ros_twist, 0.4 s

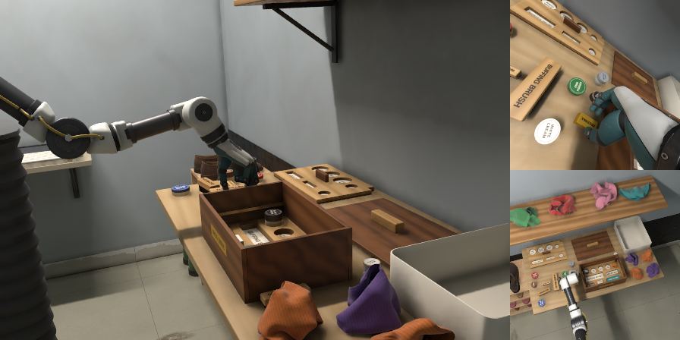R 603 -391 78, -13 6 -99, 90 -41 -14, 31, tips 15 24 124, 24 69 125, 6 69 125, -10 40 66, -22 39 60. Base. Camera 14 -1470 476, 50 82 -27, 85 -53 -6

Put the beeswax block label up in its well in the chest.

twist: {linear: {x: 0.004, y: -0.004, z: -0.047}, angular: {x: 0.00, y: -0.02, z: -0.02}}
gripper: {position: 0.040}
thumb: {thumb_x: 0.000, thumb_y: -0.010, thumb_z: 0.000}
index: {index_x: 0.000, index_y: 0.012, index_z: 0.000}
middle: {middle_x: 0.000, middle_y: 0.013, middle_z: 0.000}
ring: {ring_x: 0.000, ring_y: 0.000, ring_z: 0.000}
little: {little_x: 0.000, little_y: 0.000, little_z: 0.000}
cmd_vel: {linear: {x: 0.000, y: 0.000}, angular: {z: 0.000}}
